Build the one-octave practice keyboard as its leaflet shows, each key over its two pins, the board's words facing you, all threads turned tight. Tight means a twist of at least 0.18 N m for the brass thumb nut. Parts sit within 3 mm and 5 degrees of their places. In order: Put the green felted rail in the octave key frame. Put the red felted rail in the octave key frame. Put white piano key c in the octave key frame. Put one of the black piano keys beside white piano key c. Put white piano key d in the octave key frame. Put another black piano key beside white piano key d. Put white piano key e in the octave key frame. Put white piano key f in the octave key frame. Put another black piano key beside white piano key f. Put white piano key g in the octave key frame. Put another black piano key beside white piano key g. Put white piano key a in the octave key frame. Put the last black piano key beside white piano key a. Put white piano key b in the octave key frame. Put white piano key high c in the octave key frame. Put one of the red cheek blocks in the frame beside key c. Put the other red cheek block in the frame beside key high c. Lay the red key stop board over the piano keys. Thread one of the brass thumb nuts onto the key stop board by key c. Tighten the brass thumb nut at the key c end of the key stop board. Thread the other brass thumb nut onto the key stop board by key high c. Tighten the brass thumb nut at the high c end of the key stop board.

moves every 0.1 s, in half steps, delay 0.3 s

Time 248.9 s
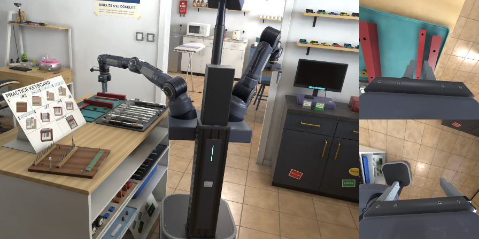C521 R657613745500600500600500506110e627535675 L379661781501600500516500599024e441599734

hold
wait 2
L518498496500500500505
L531498492500500500508
L535496491
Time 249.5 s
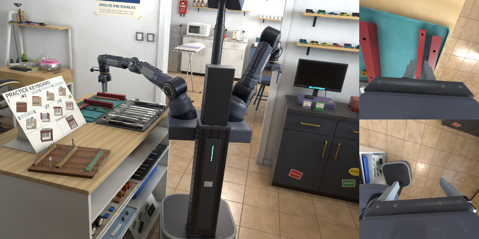C521 R657613745500600500600500506110e627535675 L379661781501600500516499599024e442599734

L529498490498500500500
L515498492
hold
L502498498
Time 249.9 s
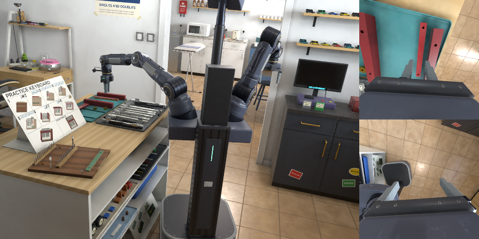C521 R657613745500600500600500506110e627535675 L386661780501600500516500599032e448586735

hold
hold
hold
hold
hold
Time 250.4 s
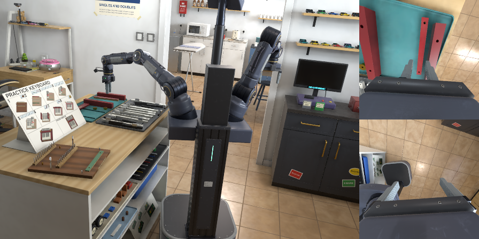C521 R657613745500600500600500506110e627535675 L386661779501600499516500599032e448586735

hold
L502512500500500502500
L504528499
L504534497502502502500
L502530498
L502526498
L502522498
